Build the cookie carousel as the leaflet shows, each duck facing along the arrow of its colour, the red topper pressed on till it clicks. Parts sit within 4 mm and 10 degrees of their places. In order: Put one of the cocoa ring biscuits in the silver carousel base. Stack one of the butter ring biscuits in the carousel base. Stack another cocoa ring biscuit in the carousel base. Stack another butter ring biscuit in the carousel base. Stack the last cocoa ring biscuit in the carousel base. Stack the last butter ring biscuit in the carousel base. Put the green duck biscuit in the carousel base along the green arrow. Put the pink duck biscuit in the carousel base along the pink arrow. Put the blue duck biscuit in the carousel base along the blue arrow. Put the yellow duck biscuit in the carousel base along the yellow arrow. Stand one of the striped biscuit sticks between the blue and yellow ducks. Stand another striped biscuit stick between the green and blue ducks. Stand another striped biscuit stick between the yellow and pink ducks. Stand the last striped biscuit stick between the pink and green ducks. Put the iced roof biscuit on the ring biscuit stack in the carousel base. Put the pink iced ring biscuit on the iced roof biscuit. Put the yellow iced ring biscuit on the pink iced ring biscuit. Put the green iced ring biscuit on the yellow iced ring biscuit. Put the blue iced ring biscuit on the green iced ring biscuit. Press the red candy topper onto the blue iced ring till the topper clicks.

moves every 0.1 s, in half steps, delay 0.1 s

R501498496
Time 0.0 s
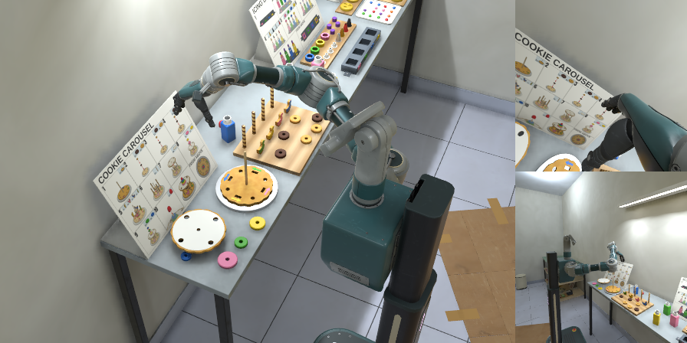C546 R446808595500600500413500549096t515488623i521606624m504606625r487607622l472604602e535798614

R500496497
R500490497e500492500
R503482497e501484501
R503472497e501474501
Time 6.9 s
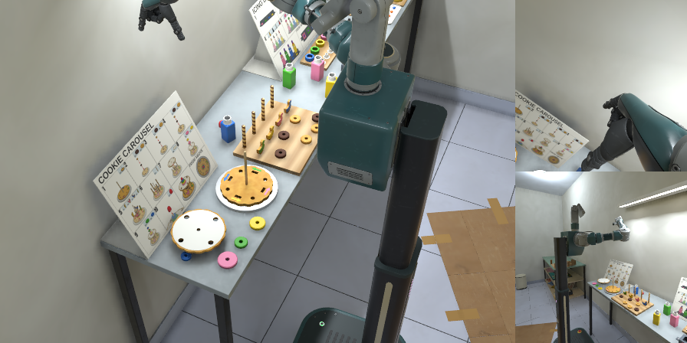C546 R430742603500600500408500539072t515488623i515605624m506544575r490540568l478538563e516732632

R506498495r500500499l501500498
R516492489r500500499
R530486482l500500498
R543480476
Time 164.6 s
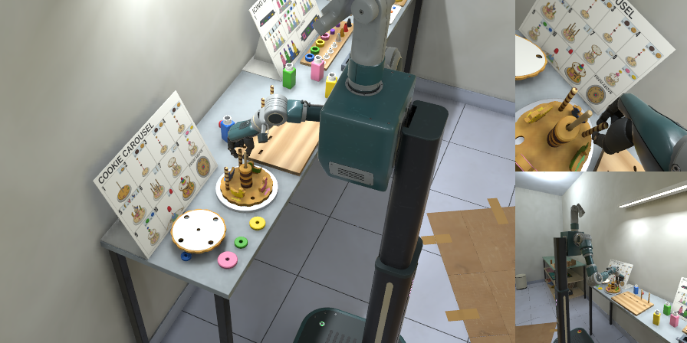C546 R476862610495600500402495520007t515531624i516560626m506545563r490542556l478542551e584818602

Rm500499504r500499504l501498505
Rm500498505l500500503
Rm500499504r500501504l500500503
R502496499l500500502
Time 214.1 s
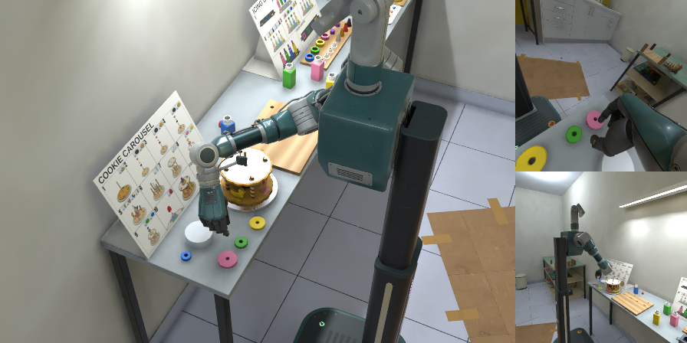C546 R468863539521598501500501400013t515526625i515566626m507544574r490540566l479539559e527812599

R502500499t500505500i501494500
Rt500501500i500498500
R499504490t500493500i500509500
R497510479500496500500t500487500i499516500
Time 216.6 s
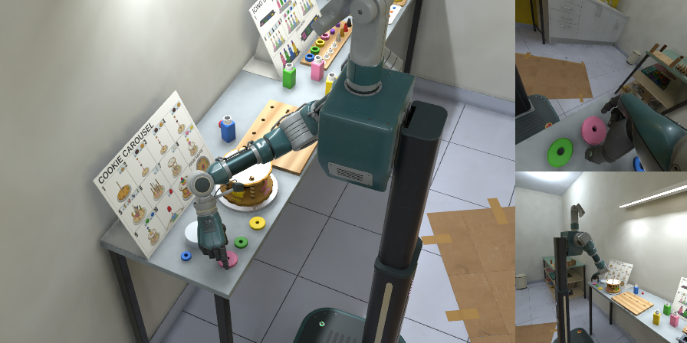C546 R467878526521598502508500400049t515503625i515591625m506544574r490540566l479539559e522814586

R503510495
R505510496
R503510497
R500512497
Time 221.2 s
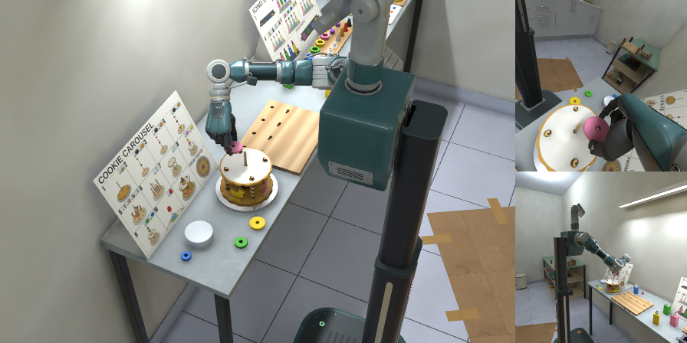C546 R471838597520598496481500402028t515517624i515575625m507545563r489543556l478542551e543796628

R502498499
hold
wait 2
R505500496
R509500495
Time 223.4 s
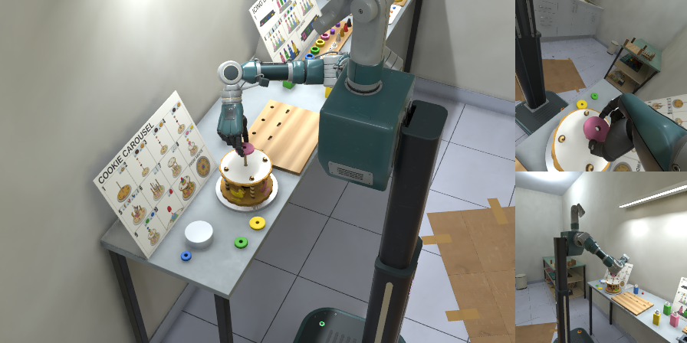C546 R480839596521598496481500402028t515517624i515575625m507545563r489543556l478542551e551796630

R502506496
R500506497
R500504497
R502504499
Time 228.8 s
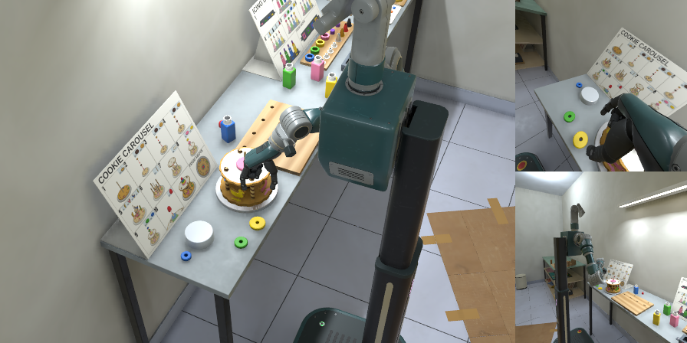C546 R491846561499598479400500505043t515508624i515586626m507544574r490540566l479539560e590814605

R507580489502560499500
R507578489502556499500
R505574490503552500500
R503558492503538500500
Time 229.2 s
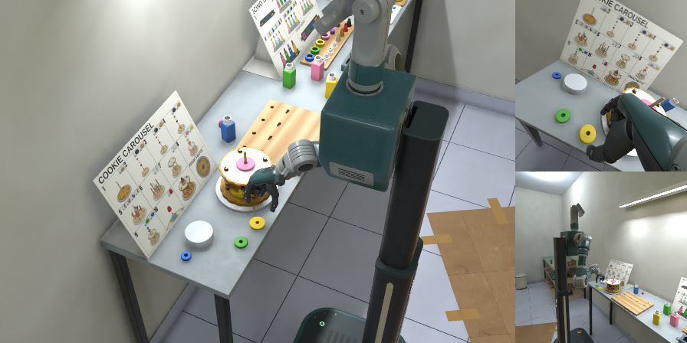C546 R492863559490598481412500548043t515507624i515586626m507544574r490540566l479539560e600820578

R502538493502522499500e499502462
R500522497502512499500e494502500
Re493502514
R500504500
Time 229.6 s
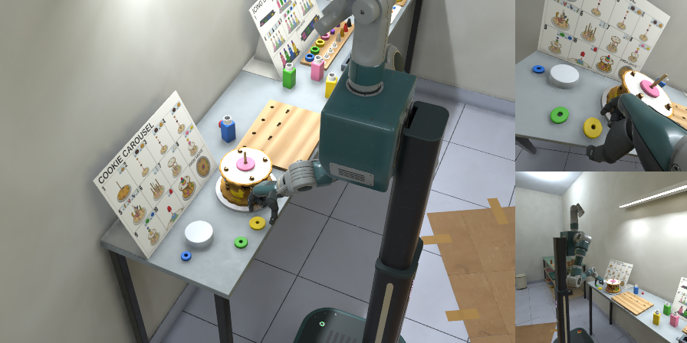C546 R493872558486598484424500565043t515507624i515586626m507544574r490540566l479539560e600821567

hold
hold
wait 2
R499500498
R497502500
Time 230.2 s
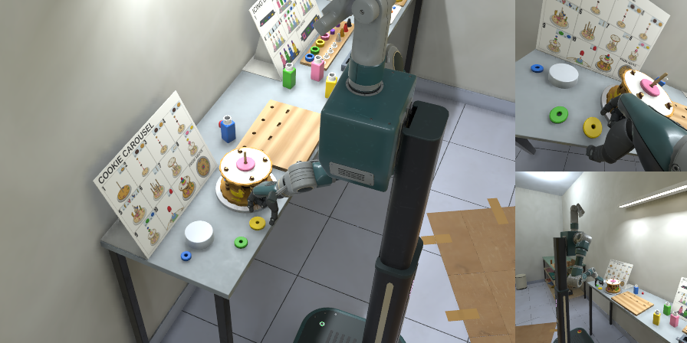C546 R493873558487598484424500565043t515507624i515586626m507544574r490540566l479539560e600821568

hold
hold
hold
R493508501
R488520505
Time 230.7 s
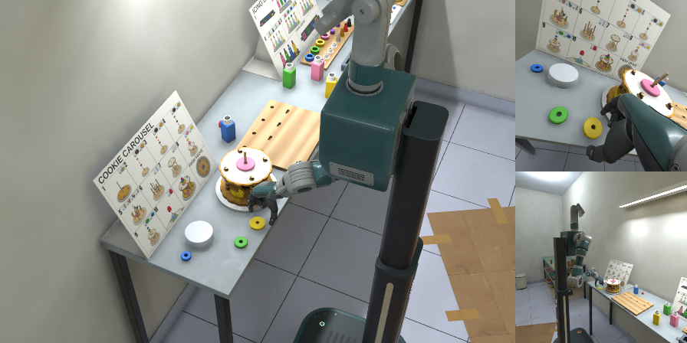C546 R493873558487598484424500565043t515507624i515586626m507544574r490540566l479539560e600821568

R485532507
R485536507
R490532503
R496524501
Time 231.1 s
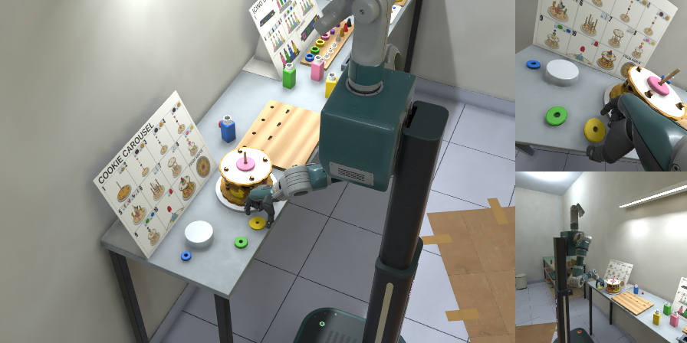C546 R490879560487598484424500565043t515507624i515586626m507544574r490540566l479539560e597823568

R500512497
hold
hold
Rt500503500i500498500
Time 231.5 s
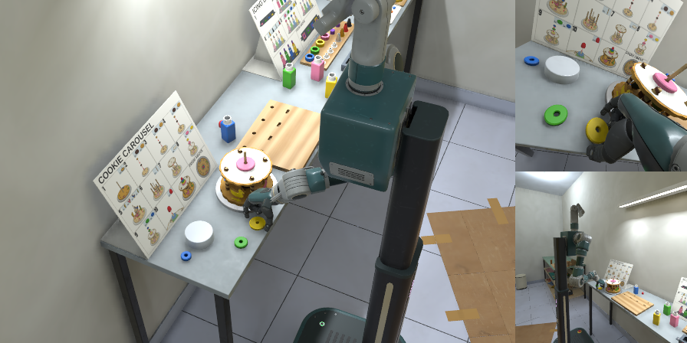C546 R489882560487598484424500565043t515507624i515586626m507544574r490540566l479539560e596823568

Rt500505500i500495500
hold
Rt500505500i500495500
Rt500504500i500495500
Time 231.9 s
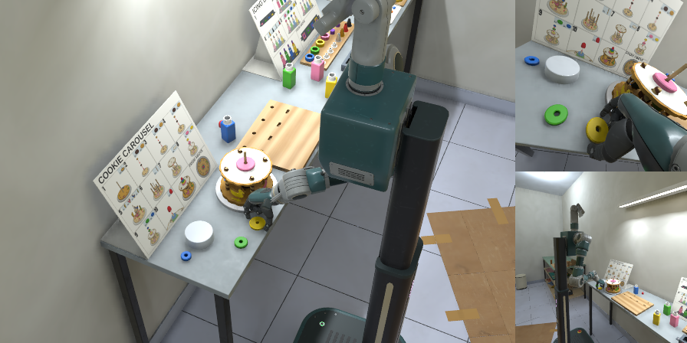C546 R489882560487598484424500565037t515511624i515582626m507544574r490540566l479539560e596823568

Ri500495500
Rt500504500i500495500
Rt500504500i500495500
Rt500504500i500495500
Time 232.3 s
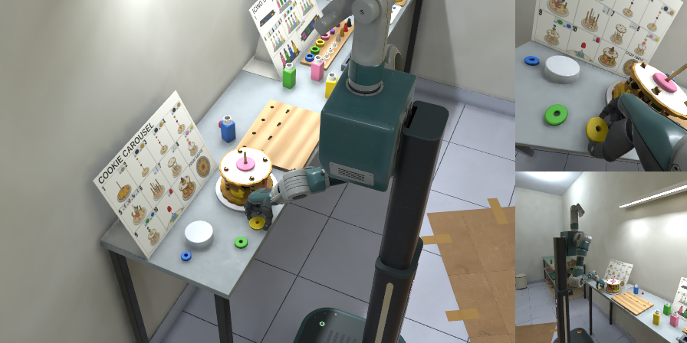C546 R489882560487598484424500565031t515514624i515576626m507544574r490540566l479539560e596823568

R500502500t500503500
Rt501507499i501493498m500500497r500500498l500500498
Rt500509499i501492498r500500497
R499498498t500511499i501491499m500500497l501500497
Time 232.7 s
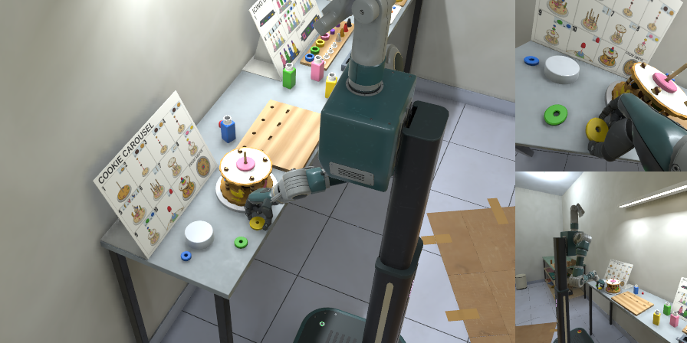C546 R489882560487598484424500565029t516515624i515573625m507544572r490540565l479539558e596823568

R500484497t500510499m500500497r500500497
R503462497m500500497r500500497l501501498e508498509
R516438500m500500497l500500498e520492517
R525422502500498500500t500507499i501493498m500500497r500500497l500500498
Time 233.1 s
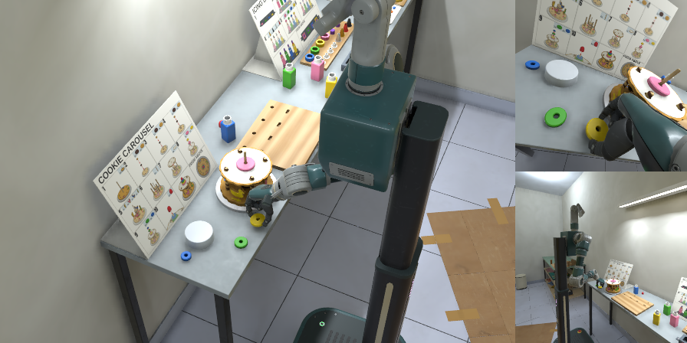C546 R490876560487598484424500565026t515517624i515573626m507544569r490540561l479540556e597823569

R528414508500494500500t500506500i501495499m500500497l500500498
R527412516500494500500t500506499i500494499m500500497r500501498l500501498
R520418538500492500500t500507499r500501498
R511430559500490500500t500508499i500493499m500501498l500501498e505482577
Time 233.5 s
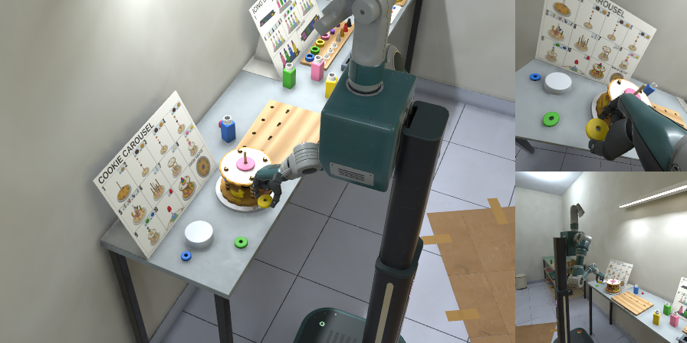C546 R496857563487598484422500562025t516518624i515572625m507544565r490541559l478540553e603820573

R498446578500488500500t500509499i501491499r500501498
R490458587500488500500t500506499i501493499
R487464590500488500500t500505499i501494499m500500501r500501500l500500501
R489464588500486500500t499504499i500495499m500499503r500500502
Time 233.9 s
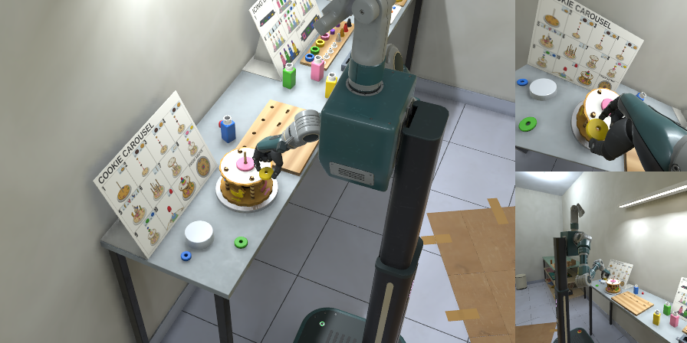C546 R496846581488598483417500555025t516518624i515572625m507545563r490542557l478541551e603815592

R487464590502486499500t499504500r500500503l501499502
R482466587502488499500m500499503l501499502
R465472567500490500500t500505500i501496500
R451478544500492500500
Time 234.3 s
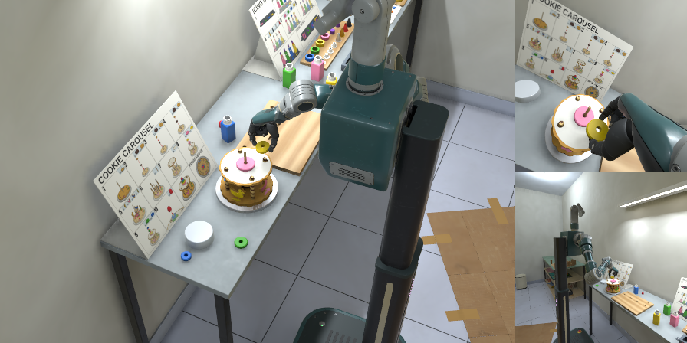C546 R493839601491598482412500547025t515517624i515571625m507544567r490542559l479540554e601805611

R455490518
R469502495500498500500
R485504489
R496502493
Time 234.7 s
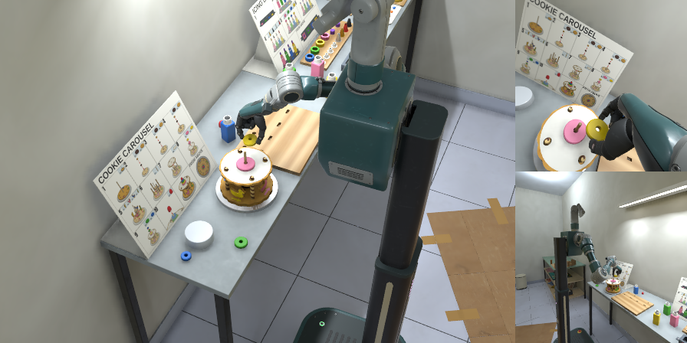C546 R484838604491598481410500544025t515518624i515572626m507544568r490542560l479540554e592805617

hold
R500498497
hold
hold
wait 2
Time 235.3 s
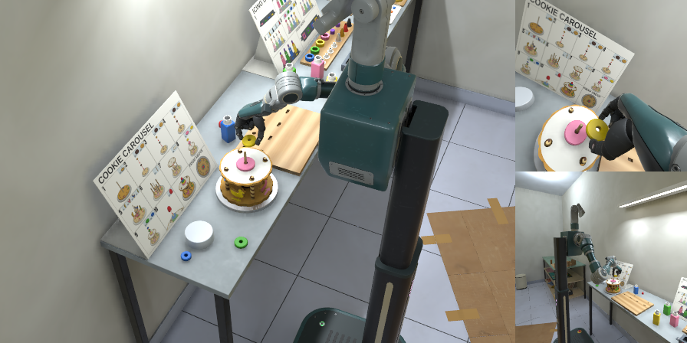C546 R484838604491598481410500544025t515518624i515572626m507544568r490542560l479540554e591806616

hold
R502498496
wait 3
R500500494
R499500490
R497500487
R497500487
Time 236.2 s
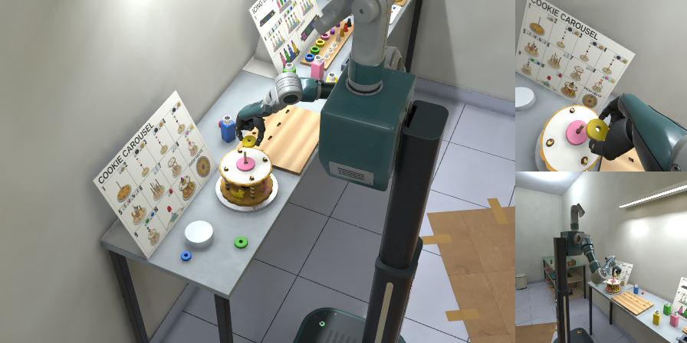C546 R484838603491598482410500544025t515518624i515572626m507544568r490542560l479540554e591806616

R497500487
R497500487
R497500487
R497500487
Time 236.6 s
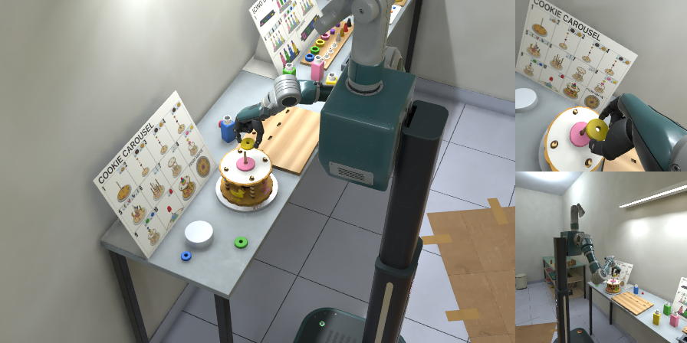C546 R483838600491598481410500544025t515518624i515572626m507544568r490542560l479540554e589808615

R497500487
R497500487
R497500487
R495500488
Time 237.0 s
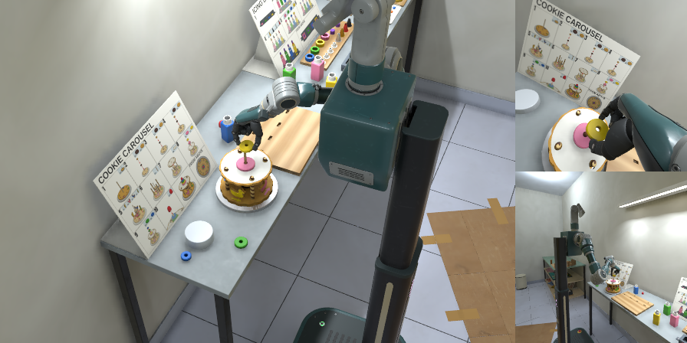C546 R482838598491598481410500544025t515518624i515572626m507544568r490542560l479540554e588809614

R497502487
R497502487
R498504489
R500506494
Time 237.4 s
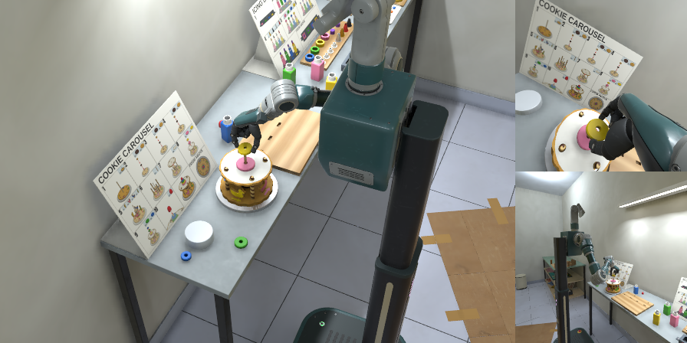C546 R481839596491598481410500544025t515518624i515572626m507544568r490542560l479540554e586811612

R500506497
R502504499
R502504499
R502506499
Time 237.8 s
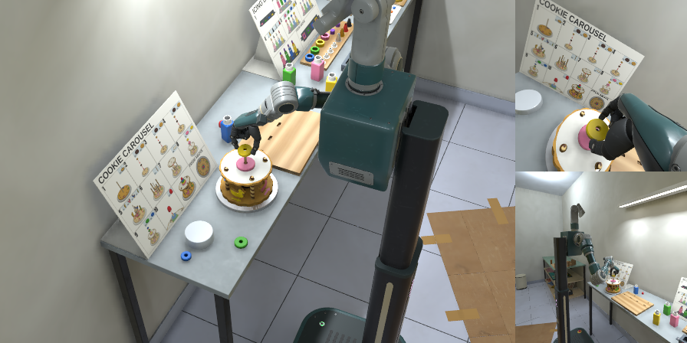C546 R481840596491598481410500544025t515518624i515572626m507544568r490542560l479540554e586811612

R500506497
R502504496
R502502496
hold
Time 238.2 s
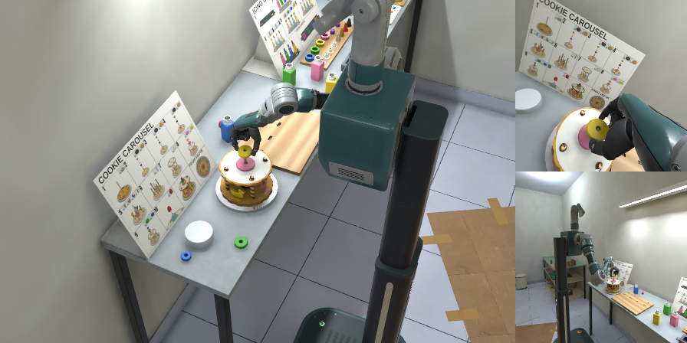C546 R481841596491598481410500544025t515518624i515572626m507544568r490542560l479540554e587811611

hold
R500514497
R500528497
R502536496
